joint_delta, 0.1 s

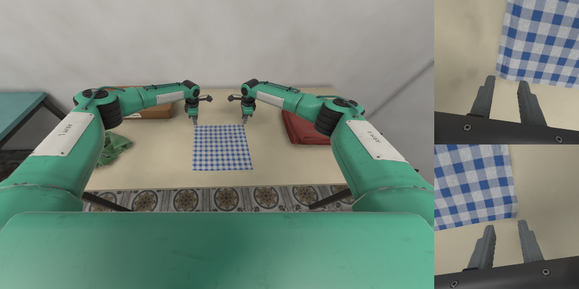R joints 76 19 -94 56 83 -76 -54, 742 -159 865, 0 -1 -100, 100 4 0, 30. L joints 80 16 -104 57 91 -71 -46, 734 129 862, 0 0 -100, -100 -4 0, 30. Torso joints 704. Base. Head 0 55. Camera 130 0 1484, 57 0 -82, 0 -100 0

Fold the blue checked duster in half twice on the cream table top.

R497497500494499503497500 L495497500494498503496500 B500500500
